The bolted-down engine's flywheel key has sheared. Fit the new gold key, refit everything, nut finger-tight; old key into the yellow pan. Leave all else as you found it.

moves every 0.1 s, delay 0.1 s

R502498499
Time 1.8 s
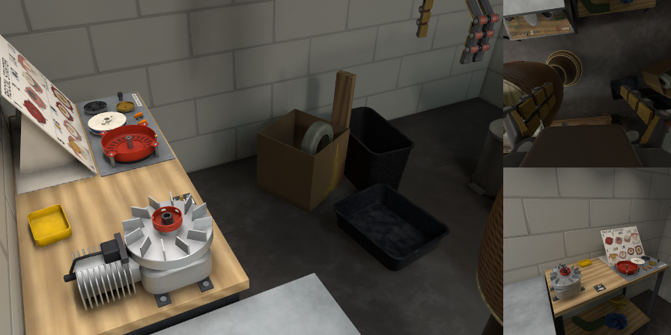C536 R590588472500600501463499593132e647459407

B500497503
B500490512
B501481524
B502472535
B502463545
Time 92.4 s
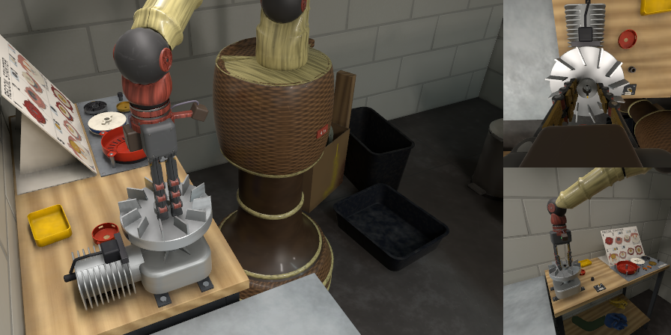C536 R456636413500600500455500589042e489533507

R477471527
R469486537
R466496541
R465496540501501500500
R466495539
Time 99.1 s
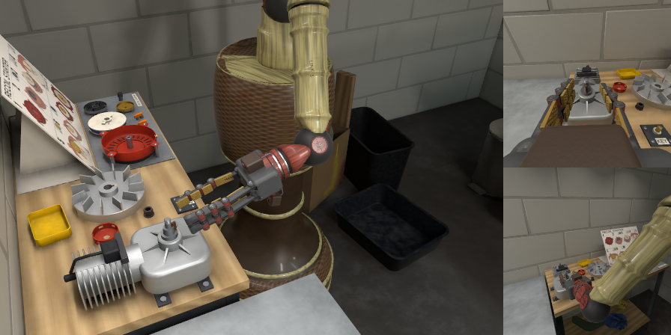C536 R467649418413526457456500590055e522554519

hold
hold
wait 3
R499497501
hold
hold
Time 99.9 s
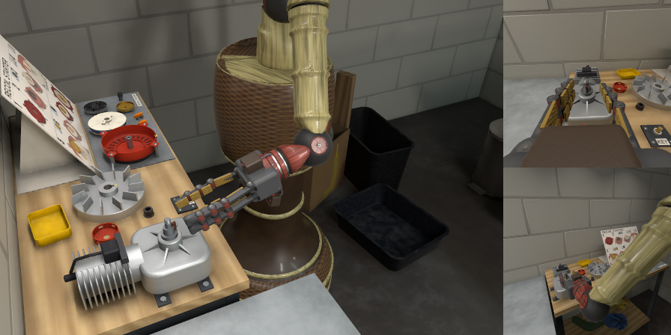C536 R467649418413526458456500590055e522554519

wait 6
R497500500500500500460
R494502498
R493502497
R495501498
R496499499
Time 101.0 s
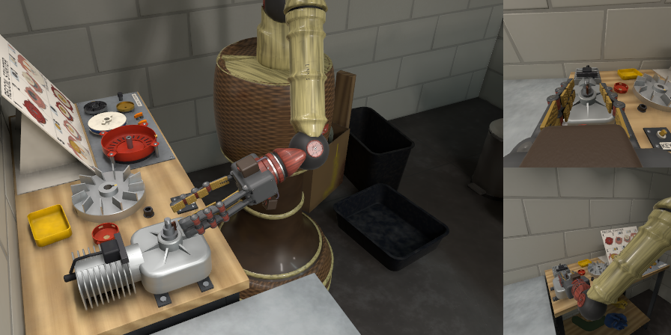C536 R465650416413526458456500590054e521556518

R496499500
R496499500
R497499500
R497499500
R497499500
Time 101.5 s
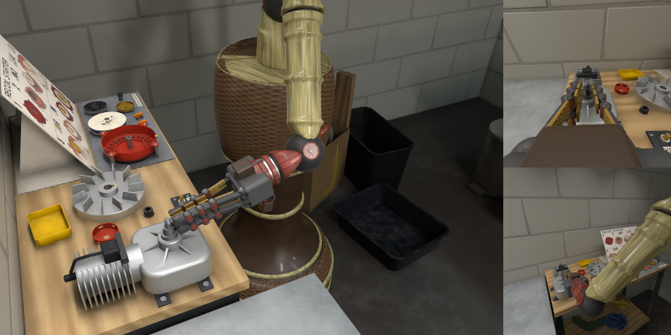C536 R463651416413526458456500590016e520556517

hold
hold
hold
R500498501500500500485
hold
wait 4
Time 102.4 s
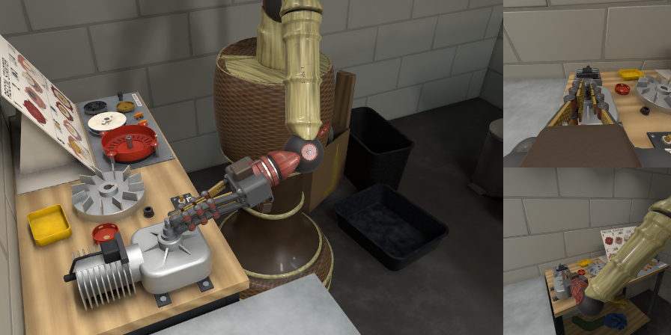C536 R462651415413526458456500590011e520557517

hold
hold
hold
hold
R500496502
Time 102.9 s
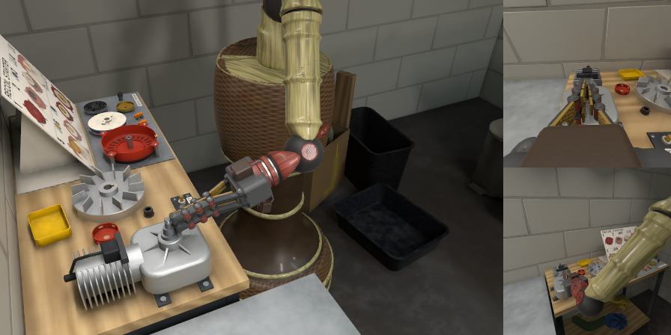C536 R462651415413526458456500590004e520557517

R500493502
R501491502
R501490502
R501488502
R502486503
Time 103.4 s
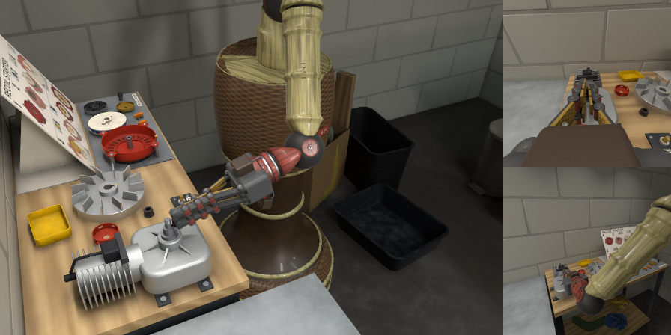C536 R463648415413526458456500590003e520555518

R499483505500500499500
R493479507501500497500
R480484510503501494500
R463498513505501491500
R451509514505500488500
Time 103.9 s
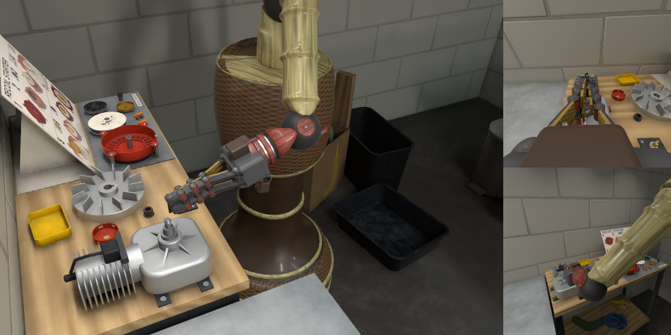C536 R459640418414531458456500590003e518547523

R448512514505500487500
R450511514506500487500
R451511514506500488500
R451511515506500488500
R450511515506500487500
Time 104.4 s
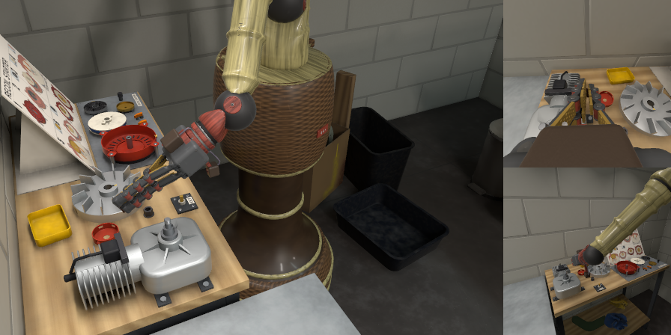C536 R432647424424553463456500590003e502541526

R450510514505500487500
R450510514505500487500
R450511515506500488500
R450510515506500488500
R452511514505500488500
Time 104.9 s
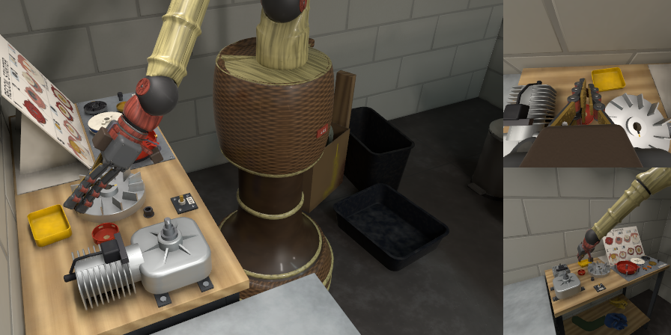C536 R404654431439573471456500590003e483537524

R454509513505500489500
R462507512504500491500
R473504509503500493500
R485502506
R495499502500500499500
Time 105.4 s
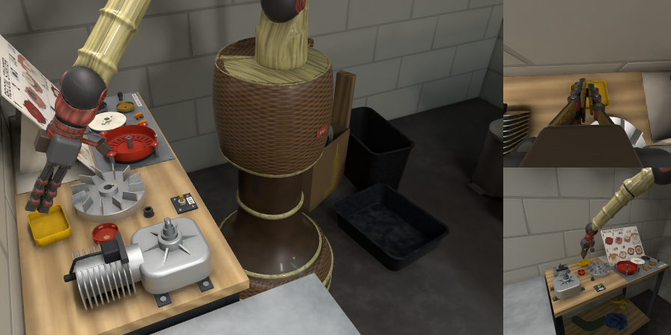C536 R382660437454586478456500590003e464538520

hold
hold
R500499501
hold
hold
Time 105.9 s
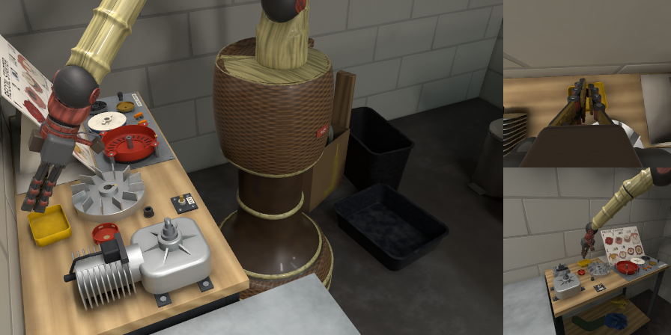C536 R380660437455586478456500590003e463539520

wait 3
R501498501
hold
hold
R501499501
hold
hold
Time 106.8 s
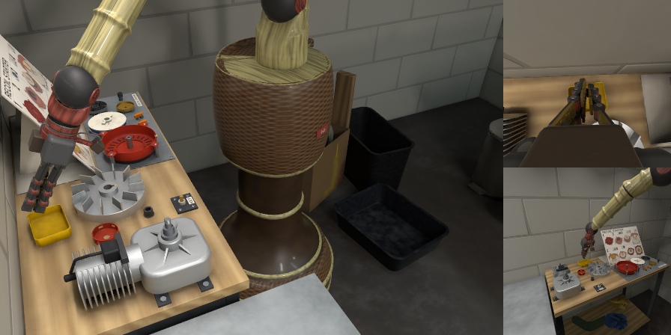C536 R380661437455587478456500590003e463539520

R499507500
R498515499
R498520500
R499517500
R501514502500500500500
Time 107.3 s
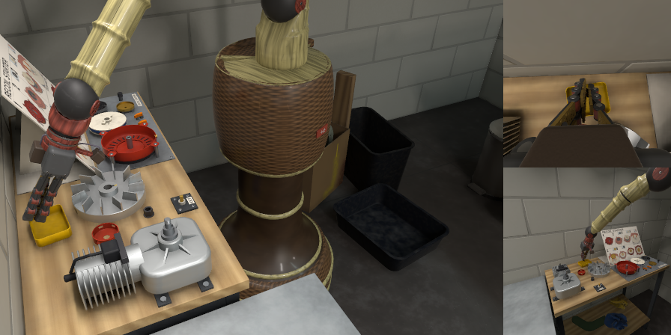C536 R379667436455587478456500590003e462543518

R501508502
hold
hold
hold
R500499501500500500510
R500499501500500500508
